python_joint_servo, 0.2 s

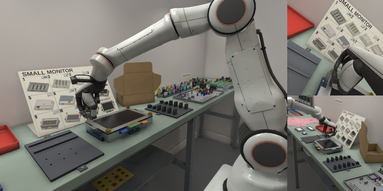R joints -19 13 100 -35 39 29, 685 185 54, 3 0 -100, 100 -5 3, 5, tips 24 47 154, 26 83 157, 9 63 91, -14 59 82, -31 58 74. Torso joints 355. Base. Camera 11 531 339, 66 -71 -25, -73 -68 -2
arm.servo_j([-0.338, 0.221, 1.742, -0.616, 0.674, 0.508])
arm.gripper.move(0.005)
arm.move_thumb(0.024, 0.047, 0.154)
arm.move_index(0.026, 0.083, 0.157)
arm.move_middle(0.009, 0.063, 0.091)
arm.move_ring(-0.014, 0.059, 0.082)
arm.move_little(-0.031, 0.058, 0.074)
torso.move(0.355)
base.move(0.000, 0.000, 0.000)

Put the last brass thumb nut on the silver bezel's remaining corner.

arm.servo_j([-0.337, 0.231, 1.745, -0.620, 0.668, 0.521])
arm.gripper.move(0.000)
arm.move_thumb(0.025, 0.050, 0.153)
arm.move_index(0.026, 0.080, 0.155)
arm.move_middle(0.009, 0.063, 0.092)
arm.move_ring(-0.015, 0.060, 0.082)
arm.move_little(-0.030, 0.058, 0.074)
